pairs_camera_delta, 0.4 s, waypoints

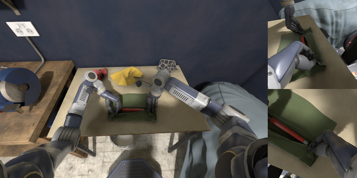R 87 128 647, -11 97 21, -4 -21 98, 0, tips 13 48 124, 22 48 125, 4 54 127, -13 47 122, -27 49 109. L -118 137 630, 3 95 31, -100 5 -4, 0, tips 16 -42 122, 21 -57 126, 4 -55 125, -13 -51 122, -28 -52 109. Base. Head -3 50. Camera 1402, 0 -64 -77

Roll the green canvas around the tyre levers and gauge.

R: position x=+1 y=-13 z=-7 rotation rx=+0.0 ry=+0.0 rz=-0.1 thumb thumb_x=+4 thumb_y=+20 thumb_z=-9 index index_x=-2 index_y=-9 index_z=-4 middle middle_x=+1 middle_y=-11 middle_z=-5 ring ring_x=+0 ring_y=+1 ring_z=+0 little little_x=+0 little_y=+1 little_z=+0 | L: position x=-1 y=-12 z=-3 rotation rx=+3.0 ry=+0.0 rz=+0.0 thumb thumb_x=+1 thumb_y=-14 thumb_z=-6 index index_x=-1 index_y=+13 index_z=-5 middle middle_x=+1 middle_y=+5 middle_z=-2 ring ring_x=+0 ring_y=+0 ring_z=+0 little little_x=+0 little_y=-1 little_z=+0 | base forward=-1 left=+0 turn_left=+0.0 | head pan=-0.6 tilt=-0.1
